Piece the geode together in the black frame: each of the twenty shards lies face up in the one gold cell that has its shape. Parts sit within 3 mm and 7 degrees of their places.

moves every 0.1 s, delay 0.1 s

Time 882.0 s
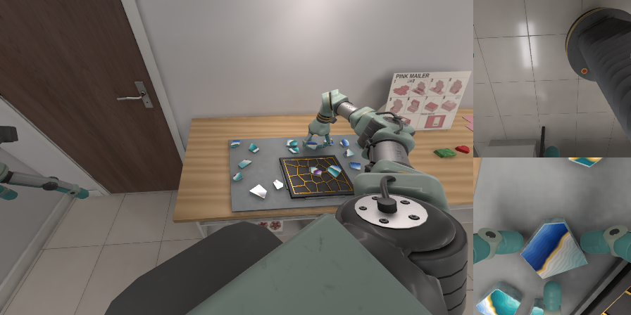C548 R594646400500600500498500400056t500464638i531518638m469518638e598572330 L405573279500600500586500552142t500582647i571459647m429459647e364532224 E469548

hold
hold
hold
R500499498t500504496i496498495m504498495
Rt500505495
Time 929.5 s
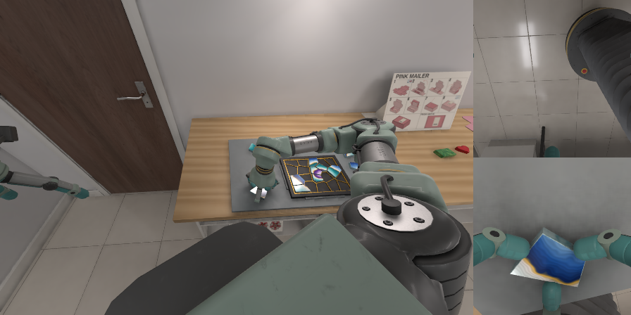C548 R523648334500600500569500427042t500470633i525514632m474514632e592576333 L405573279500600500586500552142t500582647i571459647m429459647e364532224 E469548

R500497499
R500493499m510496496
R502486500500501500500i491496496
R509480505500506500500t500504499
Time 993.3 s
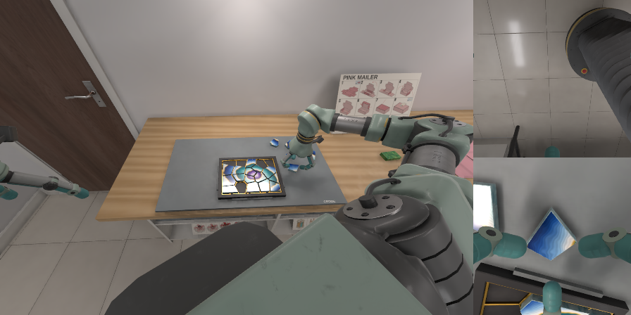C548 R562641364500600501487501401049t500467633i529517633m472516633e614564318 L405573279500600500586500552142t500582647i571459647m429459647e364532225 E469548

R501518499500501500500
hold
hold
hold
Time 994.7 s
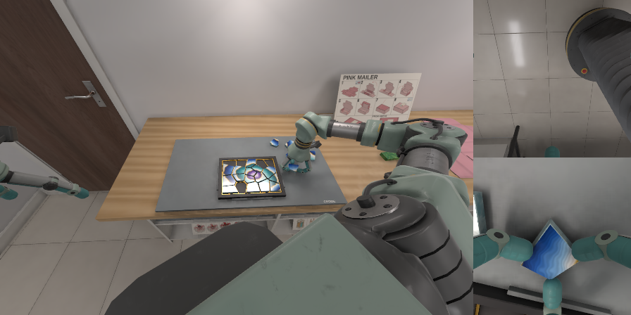C548 R563647364500600500486500401038t500473633i523513632m477514633e613567318 L405573279500600500586500552142t500582647i571459647m429459647e364532225 E469548

R487480500500498500500i496497498
R472475501500496500500t500505498i495497498m505496497
R448477503500493500500i494496498m506495497
R428481505500491500500t500506497i493496497m507495496
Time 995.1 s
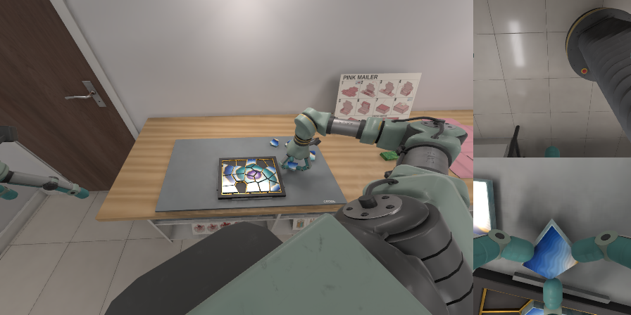C548 R559643364500600500488500401037t500474633i523513632m477514632e611567319 L405573279500600500586500552142t500582647i571459647m429459647e364532225 E469548

R415488507500490500500
R409493507500489500500t500507496i492495495m508494495
R408496507500489500500
R410498506500489500500t500509496i491494495m510494495
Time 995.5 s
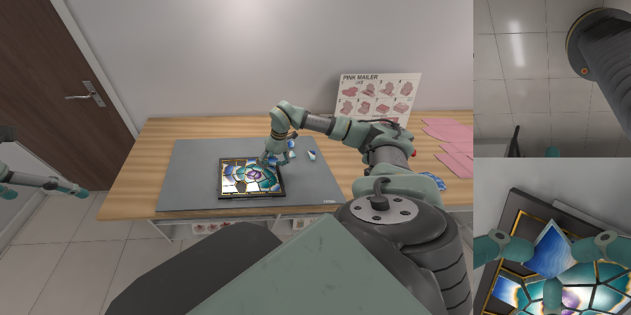C548 R535639366500600500498500400037t500474633i523513632m477514632e596577330 L405573279500600500586500552142t500582647i571459647m429459647e364532224 E469548

R424502505501490500500
R442506503501492500500
R466506502
R484504500i491495495
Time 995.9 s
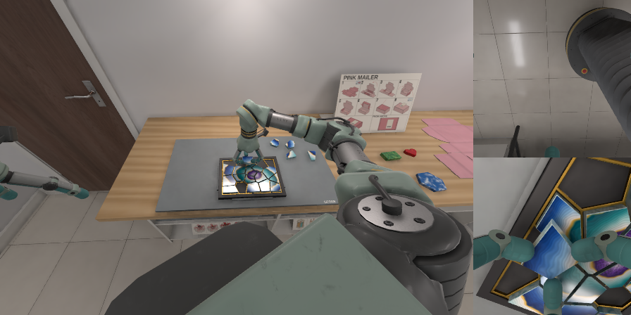C548 R509639368500600500510500400037t500474633i523514632m477514632e574583340 L405574279500600500586500552142t500582647i571459647m429459647e365532224 E469548

R495501500m509494495
Rt500508495
R500499499
hold
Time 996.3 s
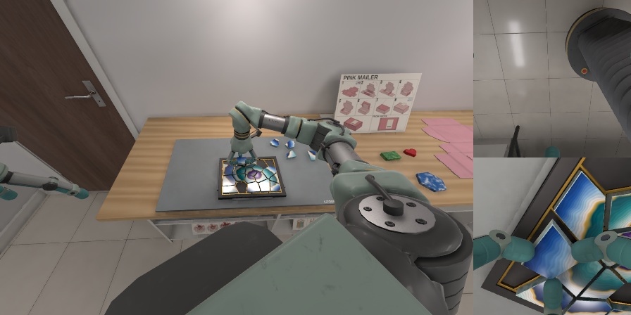C548 R505641369500600500511500401037t500475633i523514632m477514633e570584341 L405573279500600500586500552142t500582647i571459647m429459647e365532224 E469548

R500500499500499500500
R501502499500497500500
R501505500
R501507500
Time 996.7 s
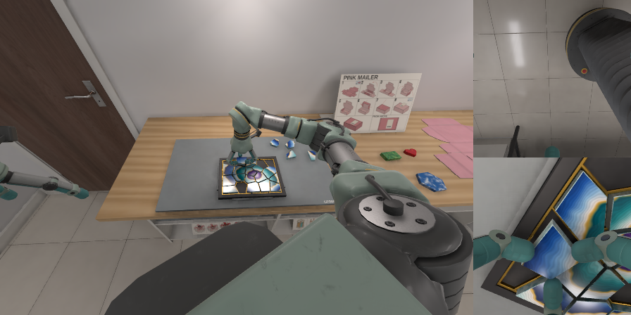C548 R505641369500600500512500401037t500475633i523514632m477514633e570584341 L405573279500600500586500552142t500582647i571459647m429459647e365532224 E469548

R501508499
R501507499
R500504499
hold
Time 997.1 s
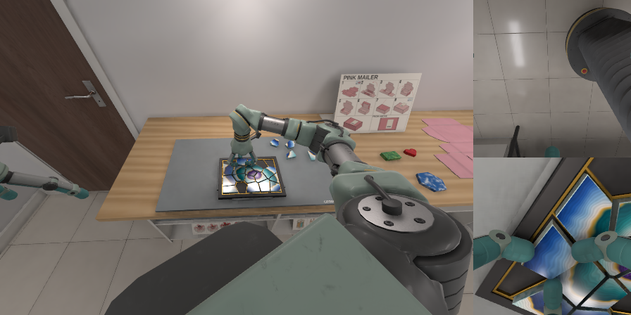C548 R505644369500600500514500401037t500475633i523514632m477514633e570585341 L405573279500600500586500552142t500582647i571459647m429459647e365532224 E469548

hold
Rt500506497i494496497m506496497
Rt500502499i498499499m502498499
R500498499t500499500i501500500m499500500
R500497499t500498500i502501500m498501500
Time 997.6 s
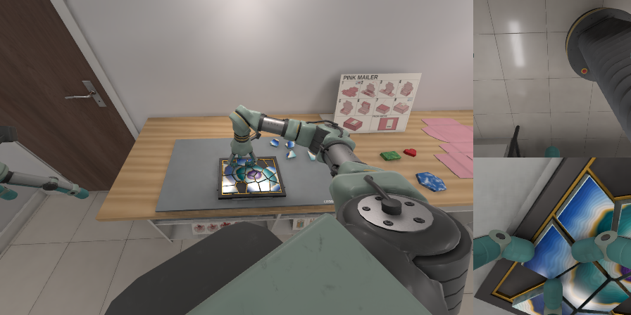C548 R505644369500600500514500401037t500474633i523514633m477514632e570585341 L405573279500600500586500552142t500582647i571459647m429459647e365532224 E469548

R500491499t500496500i503502500m496502500
R503485500501498500500t500493501i506503502m494503503
R512483505501494500500t500494502m496502502
R526485511500487500500t500496502
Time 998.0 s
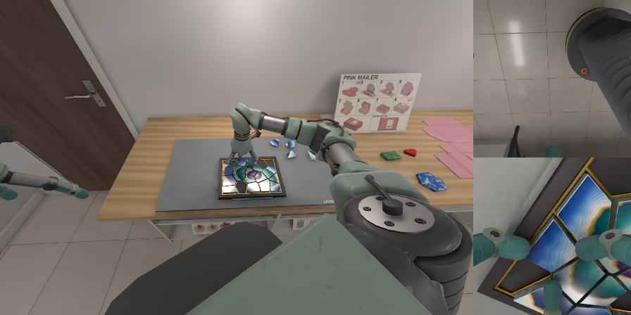C548 R505642369500600501515501401047t500469633i527516634m472517634e570584341 L405573279500600500586500552142t500582647i571459647m429459647e365532224 E469548

R546489522500477500500
R563492531500467500500t500499500
R575495537500461500500
R580497539500459500500
